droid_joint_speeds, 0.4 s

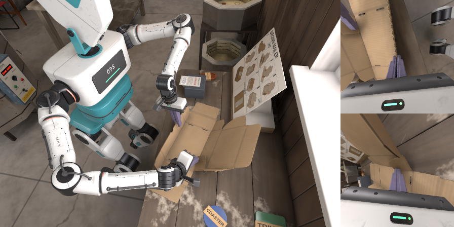R joints 81 41 -94 75 126 -52 27, 581 -98 796, 13 70 -70, -12 -69 -71, 0. L joints 105 19 -107 107 90 -74 -2, 435 37 814, 18 1 -98, -98 0 -18, 2. Torso joints 251. Base. Camera 716 -472 1634, -33 52 -79, 89 45 -7

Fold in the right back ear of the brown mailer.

[0.03, 0.40, 0.07, 0.21, 0.05, -0.18, -0.12, 1.00, 0.00, 0.00, 0.00, 0.00, 0.00, 0.00, 0.00, 1.00, -0.001, 0.000, 0.000, 0.000]
